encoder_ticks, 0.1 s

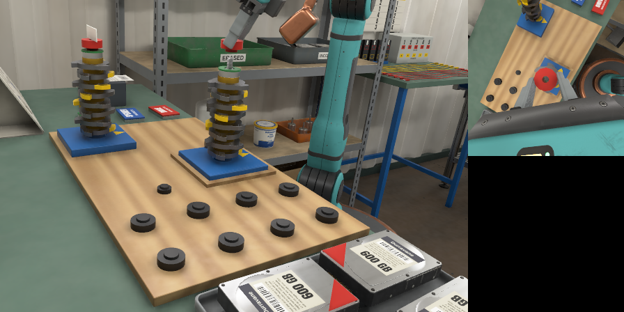R joints -43 -7 90 -26 92 -101, 517 290 1145, 35 -28 -89, -62 -78 0, 43. Camera 833 1107 1255, -35 -86 -38, -93 35 8
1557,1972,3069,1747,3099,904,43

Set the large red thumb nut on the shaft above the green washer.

1557,1972,3072,1747,3096,905,31
